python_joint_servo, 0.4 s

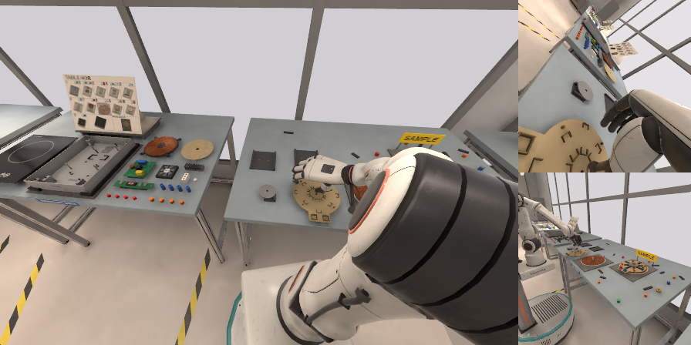R joints 46 -8 138 43 72 -165, 449 -124 59, 39 -3 -92, 55 81 21, 71, tips 21 20 177, 30 113 178, 5 113 178, -18 114 172, -39 116 155. Torso joints 424. Base. Head -8 47. Camera 19 145 631, 68 -10 -73, -14 -99 0
arm.servo_j([0.800, -0.139, 2.400, 0.752, 1.265, -2.876])
arm.gripper.move(0.071)
arm.move_thumb(0.021, 0.020, 0.177)
arm.move_index(0.030, 0.113, 0.178)
arm.move_middle(0.005, 0.113, 0.178)
arm.move_ring(-0.018, 0.114, 0.172)
arm.move_little(-0.039, 0.116, 0.155)
torso.move(0.424)
base.move(0.000, 0.000, 0.000)
head.move(-0.140, 0.819)

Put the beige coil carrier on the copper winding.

arm.servo_j([0.794, -0.104, 2.421, 0.795, 1.228, -2.920])
arm.move_ring(-0.018, 0.113, 0.172)
head.move(-0.138, 0.820)
